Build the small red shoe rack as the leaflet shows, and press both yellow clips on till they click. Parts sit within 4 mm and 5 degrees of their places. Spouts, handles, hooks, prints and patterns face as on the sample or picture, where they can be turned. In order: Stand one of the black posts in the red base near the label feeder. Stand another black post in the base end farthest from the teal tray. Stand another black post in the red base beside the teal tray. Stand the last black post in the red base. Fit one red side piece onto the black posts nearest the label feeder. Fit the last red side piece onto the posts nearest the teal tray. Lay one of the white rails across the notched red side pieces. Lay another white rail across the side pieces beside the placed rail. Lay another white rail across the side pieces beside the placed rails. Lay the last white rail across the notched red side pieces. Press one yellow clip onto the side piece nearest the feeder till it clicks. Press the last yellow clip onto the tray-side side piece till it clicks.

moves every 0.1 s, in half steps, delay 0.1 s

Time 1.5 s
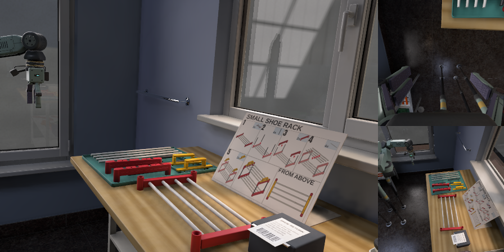C510 R347541557500600500556500417120e260503551

hold
B501499500
B503495500
B507490500
B510484500
B514479500
B517475501
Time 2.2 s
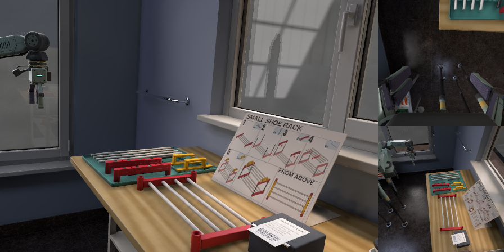C510 R351541555500600500556500417120e264503549

B519471501
B521468501
B524465500
B526461500
B527459501
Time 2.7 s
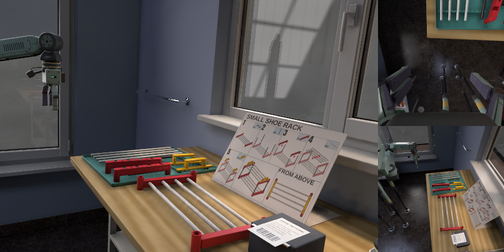C510 R368540548500600500556500417120e282503542

B528458501
B529456501
B529456500
B529457501
B529457501
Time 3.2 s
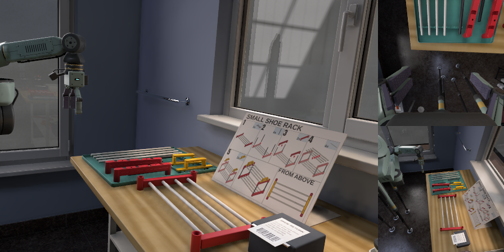C510 R391541539500600500556500417120e307503531

B527459501
B526461500
B524464500
B522467501
B519471501
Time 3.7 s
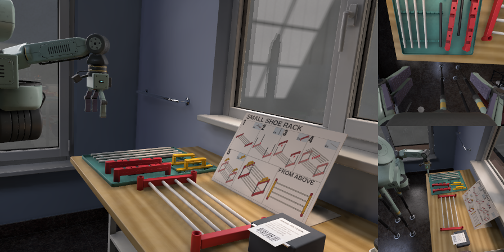C510 R417541528500600500556500417120e330503522

B517474500
B514479500
B511484500
B507489500
B504494500
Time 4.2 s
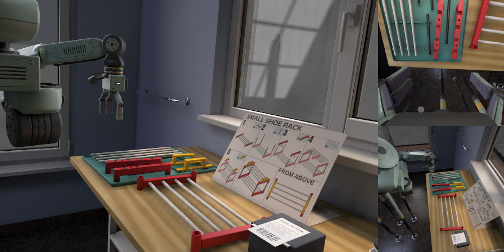C510 R432541522500600500557500418120e345503516

hold
hold
hold
hold
hold
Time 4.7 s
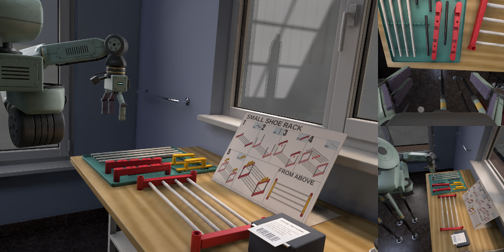C510 R433541522500600500557500418120e346503515

R503520514500500500460
R506542529500500500460
R510566546500500500460
R513578557500500500460e504538521
R514588562500500500460e510538522
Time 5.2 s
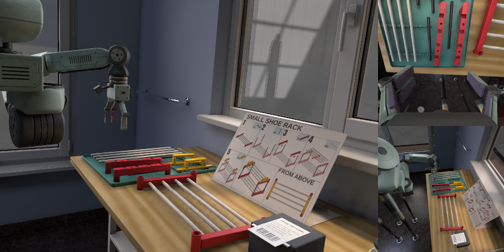C510 R434551529500600499557499418107e347507518

R514590562503500499460
R513594557503502499460
R511590548503502499460
R507576532503500499460
R503554514503500499460
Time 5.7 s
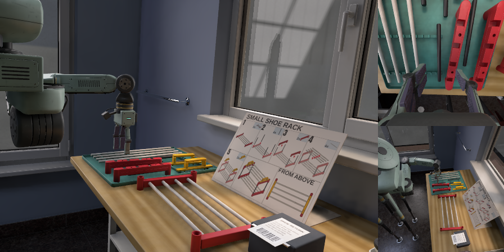C510 R437573543500600499556500417066e350519524

R501530503500500500462
R500510500500500500500
hold
hold
hold
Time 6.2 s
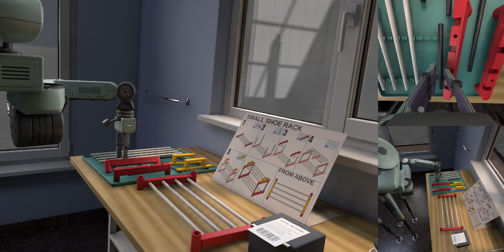C510 R438580545500600499556499417021e350523525

hold
hold
hold
hold
R500518500
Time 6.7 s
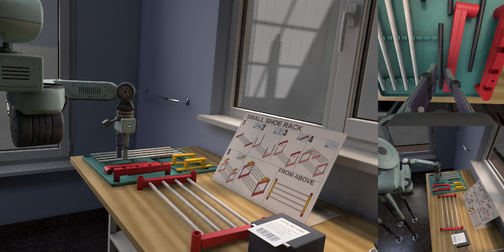C510 R438581544500600500556500417019e350523525

R499536502
R500542500
R500536500
R500532500500500500481
hold
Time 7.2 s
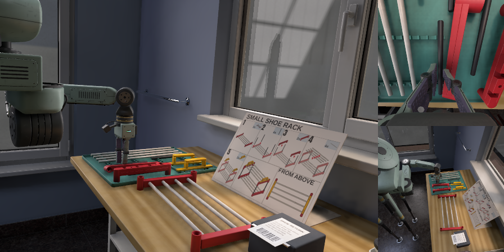C510 R438585544501600500556500417018e350526525

hold
hold
hold
hold
hold
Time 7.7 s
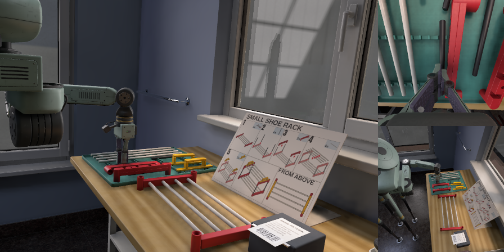C510 R437586545500600500556500417000e349526525

hold
hold
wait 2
R502502501500500500500
hold
hold
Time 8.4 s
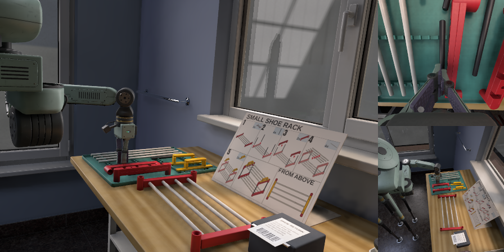C510 R437586545500600501556501417000e350526525

hold
hold
R507494497500500500525
R516486493502502501500
R531488488504504505500
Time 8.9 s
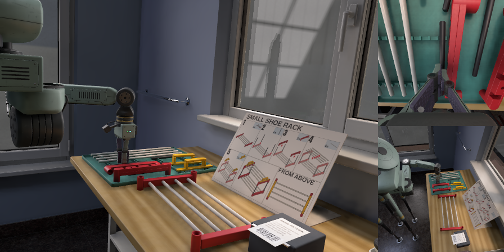C510 R437586545500600501556501417000e350525525

R543496484506504506500
R545502483507504504500
R541504483505504503500
R525512489
R512518496
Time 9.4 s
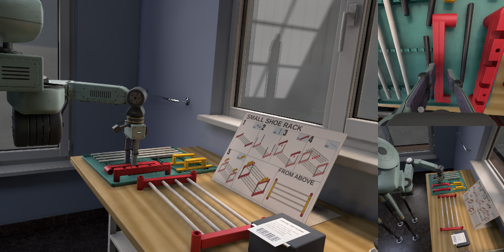C510 R447584542496600505553507415025e360522531

R506514494
R507512488
R509512485
R509512482
R508512484
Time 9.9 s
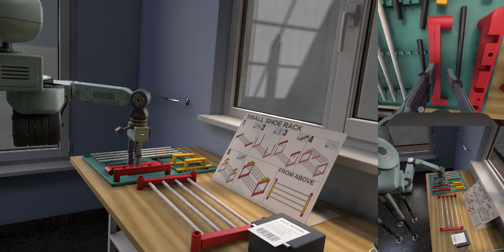C510 R450585539495600507553508415025e363522532

R507510485
R502500492
R494490499
R472486511495498497500
R453486521493496496500
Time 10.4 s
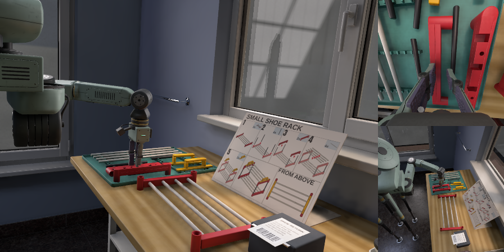C510 R451585537495600506553508415025e364521532

R443490524493496496500
R446492524493496496500
R454494522495496497500
R465496516495498497500
R480498509
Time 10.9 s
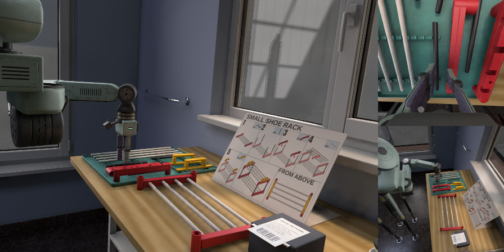C510 R439582542499600501556501417025e350523525

hold
hold
hold
hold
R500518500
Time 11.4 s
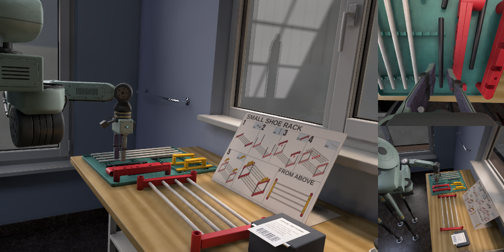C510 R436581543500600499556499417025e348524524

R501534498502500501500
R501540498
R500534500500500500475
R500520500
R501506498
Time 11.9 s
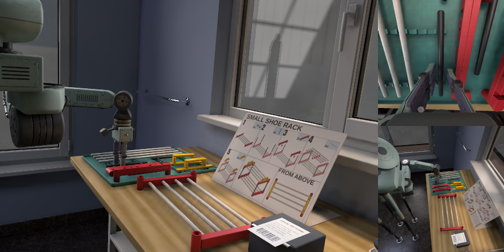C510 R436589543500600500556500417024e348527524

hold
hold
hold
hold
hold
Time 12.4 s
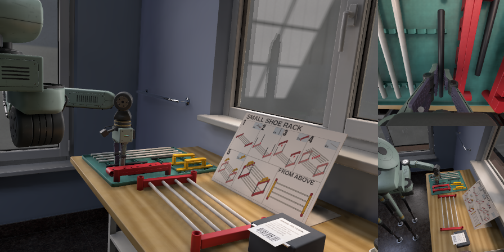C510 R436590543500600500556500417011e348528524

R501478498
R502456497
R512434484494498499500
R525426466486494496500
R543442444478492494500
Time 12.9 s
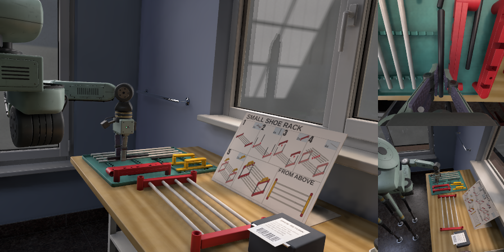C510 R438579541501600497557497418010e348524524

R554464425471490490500
R557476420468490488500
R555478424469490489500
R547484437473492491500
R533490457481494493500
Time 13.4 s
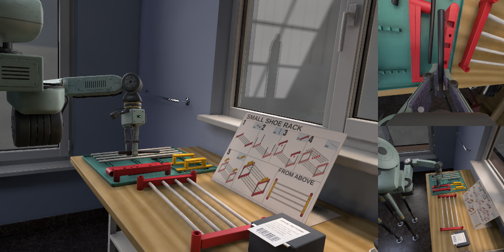C510 R452570522511596473562472427010e356525529

R518494478
R507498492497500498500
hold
hold
hold
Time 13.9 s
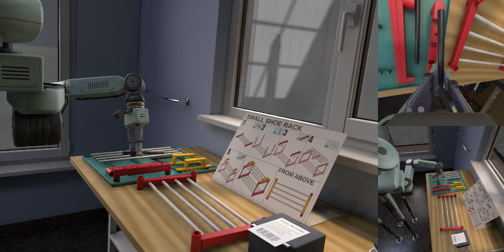C510 R455569518514593467563466430010e358527530

hold
R504500498
R511498493498498503500e511486504
R521496485497498505500e527480509
R532496477494496506500e543480514
R544494470492496509500e554478519
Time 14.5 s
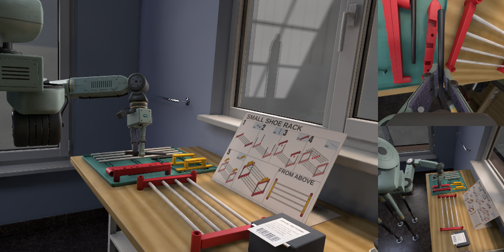C510 R458569516511593465564466431010e361525532

R553492462488494512500e568472520
R563488454486490515500e582468519
R572484445483488517500e595470517
R579482438480484521500e604472513
R586478430477480523500e610476508
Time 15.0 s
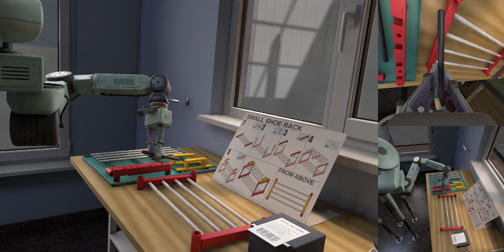C510 R475566504502589454574468441010e381518537

R590472424471476525500e611484501
R598468414462470528500e611496497
R614462400451462531500e614514494
R630458384440456534500e611532490
R645454370429450532500e606552487
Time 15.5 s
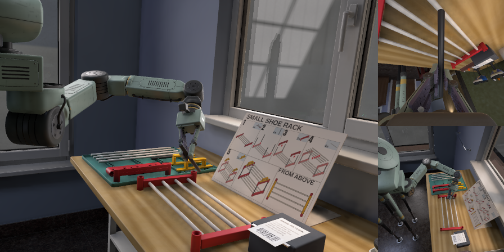C510 R502557481497567426594476474010e411515537

R649458368425452527500e595572485
R641466375429458521500e587578480
R619478392443466513500e575574475
R599488405455474508500e565572474
R578496425467482504500e557558471
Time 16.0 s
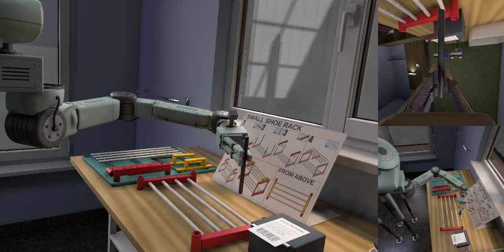C510 R536549451517519403599493516010e438531532

R556502445476488502500e540542475
R538504460484492500500e534532478
R523502477491496499500
R509498489
hold
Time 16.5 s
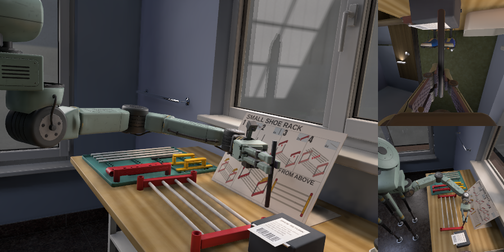C510 R551549437525500403597500525010e450541525

hold
hold
R500504500
R500520500
R500536500
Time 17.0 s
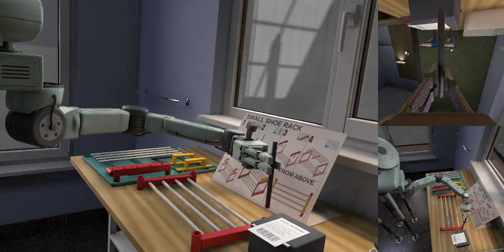C510 R551549437526500403597500526010e450542525

R502540501
R500538500
R500534500
R500532500
R502536501502498501500
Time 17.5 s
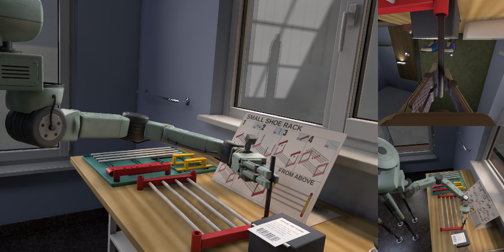C510 R550558437525499403597500525010e450548525

R503550499503498502500e501510498
R503554499e501508498
R501548498506500501500e502514497
R500536500e501508498
R502528501e501504498
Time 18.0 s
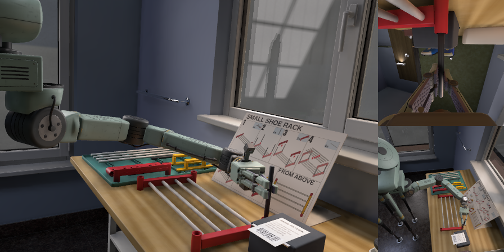C510 R550565437526499403597500526010e450551524

Re500500500
hold
hold
R502532501
R503534499
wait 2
R502520501503500502500
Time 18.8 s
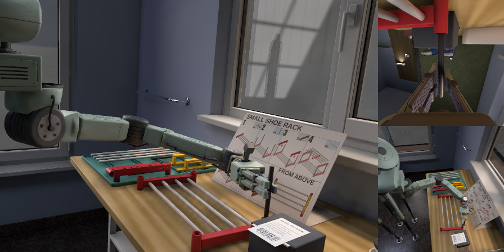C510 R550565437526499403597500526010e450551524

R501506503502500501520
R501504503
R502502501
hold
R500498500
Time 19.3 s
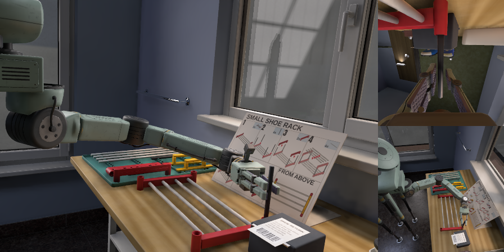C510 R551565437526500403597500526026e450551524

hold
hold
hold
R495494520
R486490543500502500484
R469490563509506496500
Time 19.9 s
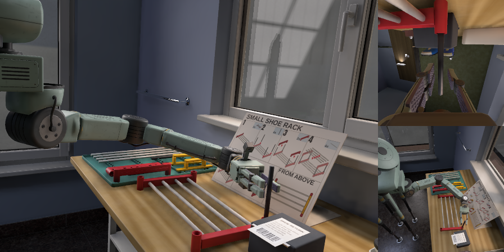C510 R550564440526500403597500526030e449551525

R454496573519512492500e462456528
R442502570525516489500e466446526
R439506559528518489500e469448521
R438508556530520490500e471450517
R437512555531522488500e470450515
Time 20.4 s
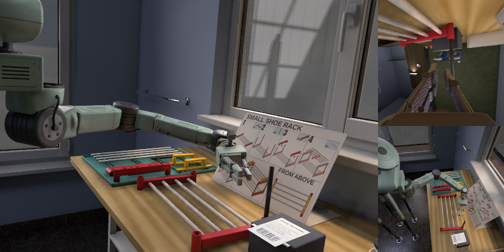C510 R538564456517515403598490515014e440540531

R435510557531522488500e467446513
R437510555531522488500
R437510555531520488500
R435508557532520486500
R435510557531522488500e462448505
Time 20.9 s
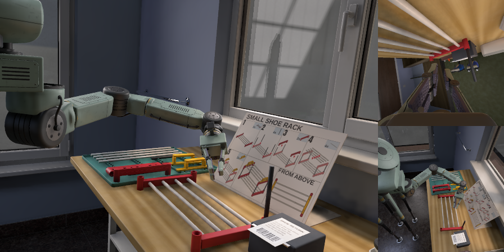C510 R519566472502543410597477491014e430528535

R437510558532522489500
R438510556532520489500
R438510556531520488500
R436510560531522488500e454454498
R438508561531522488500e454452496
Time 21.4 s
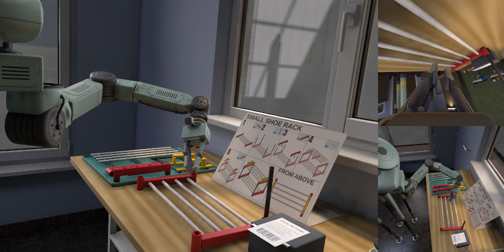C510 R502569487493567426590473467014e418516536

R437508558531520488500e447466499
R438508556531520488500e441488504
R438508561532520489500e439498505
R439508559531520488500e437504504
R439508559531520488500e434500500
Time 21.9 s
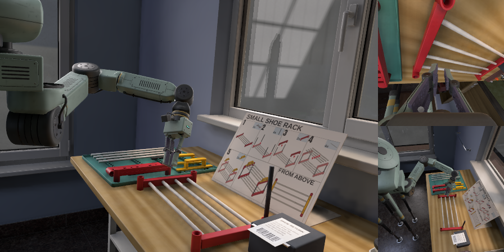C510 R485571503490586450579477444014e403509536

R439508559531520488500
R439508559531520488500e430502496
R440508557530518490500e429510494
R438508561530518490500
R439508559530520490500
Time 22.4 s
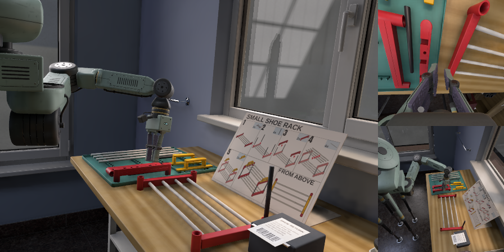C510 R468573519494597478565487425014e384510535

R442514554530520490500
R450524549527516490500
R467536532517510494500
R486542512507504497500
R498528503
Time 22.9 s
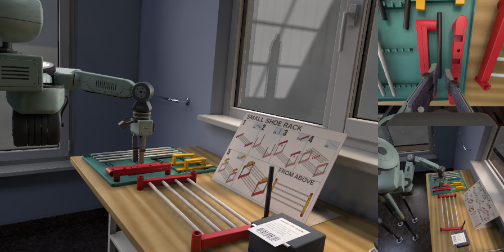C510 R455578530500600499554500416014e366510530

hold
R500500500
hold
hold
R500518500
R500536500502500501500
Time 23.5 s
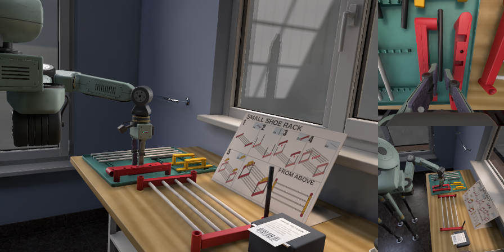C510 R455582530500600500554500416014e365512530

R500544500
R500538500
R500522500
hold
hold
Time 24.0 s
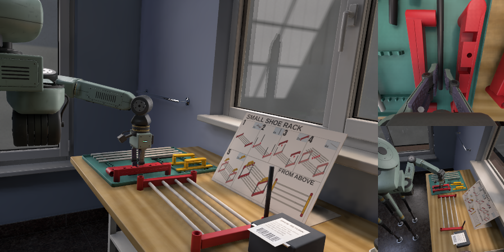C510 R455591530500600500554500416014e366516532

R500502500500500500493
R500502500500500500493
R500502500500500500493
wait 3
R500502500500500500488
hold
hold
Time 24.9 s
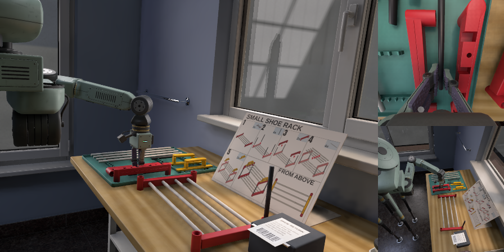C510 R455591530500600500554500416011e366516532

hold
hold
hold
R500482500
R501460498
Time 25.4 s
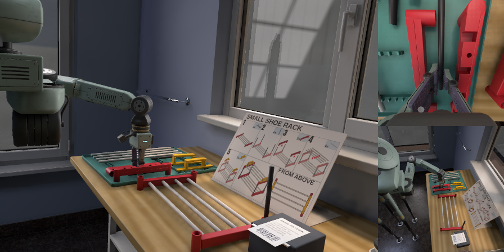C510 R455591530500600500554500416010e366516532

R504436486496498500500
R506426466487496499500
R511438439478494498500
R516456419472492497500e506496501
R520468409470492496500
